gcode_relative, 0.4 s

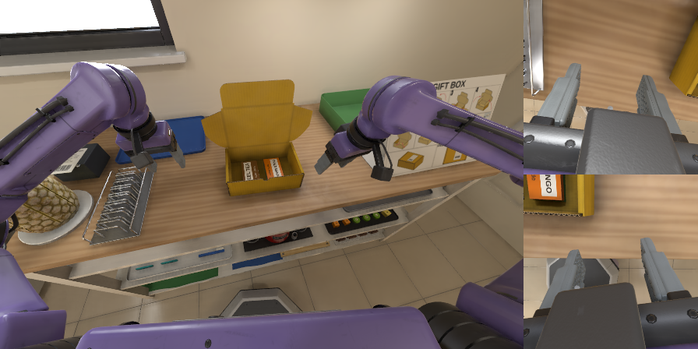R 436 -207 152, 27 13 -96, 32 -95 -4, 63. L 456 229 159, 17 2 -99, 16 -99 1, 63. Base. Head -3 50. Camera 126 -4 497, 64 -3 -77, -5 -100 0

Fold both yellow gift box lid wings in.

T1 G91 G1 X35.1 Y-2.8 Z11.8 A1.9 B-1.4 C13.8 S59.7
T2 G91 G1 X30.5 Y-0.8 Z15.2 A0.0 B0.1 C-16.6 S59.7
